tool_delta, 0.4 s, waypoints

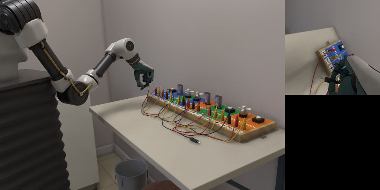R -4 307 1181, 12 96 -26, 65 12 75, 0, tips 17 35 106, 20 56 108, 7 45 63, -10 42 56, -22 42 51. Base. Camera 1261, -1 28 96, 100 5 0

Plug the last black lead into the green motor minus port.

R403536505505454522499t501508496i501493496m500500501r500500500l501499500 B500500500
